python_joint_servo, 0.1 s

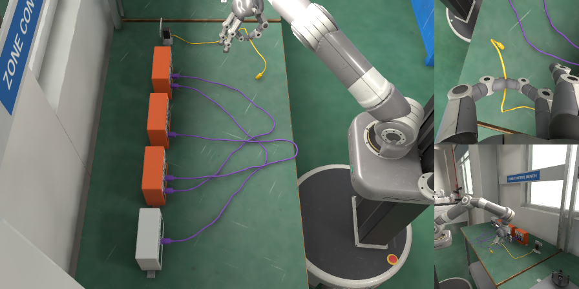R joints 22 53 -45 64 0 118 -125, 522 -393 979, -10 32 -94, 93 37 3, 0, tips 0 -12 156, 30 95 177, 0 5 160, -30 94 176. Torso joints 704. Camera 547 765 2192, 4 -50 -87, -100 -8 1
arm.servo_j([0.380, 0.918, -0.790, 1.119, -0.008, 2.055, -2.175])
arm.gripper.move(0.000)
arm.move_thumb(0.000, -0.012, 0.156)
arm.move_index(0.030, 0.095, 0.177)
arm.move_middle(0.000, 0.005, 0.160)
arm.move_ring(-0.030, 0.094, 0.176)
torso.move(0.704)

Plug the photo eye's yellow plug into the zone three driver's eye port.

arm.servo_j([0.430, 0.987, -0.780, 1.055, 0.059, 1.987, -2.148])
arm.move_thumb(0.000, 0.007, 0.144)
arm.move_index(0.030, 0.094, 0.176)
arm.move_middle(0.000, -0.026, 0.134)
arm.move_ring(-0.030, 0.095, 0.176)
